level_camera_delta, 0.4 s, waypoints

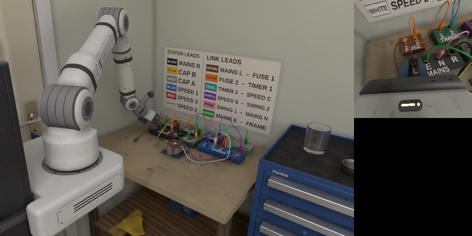R -79 549 1332, 54 66 52, 69 2 -73, 23. Base. Camera 602, 1 36 93, 100 -3 0

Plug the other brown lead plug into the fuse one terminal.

R466452463495505502500 B500500500
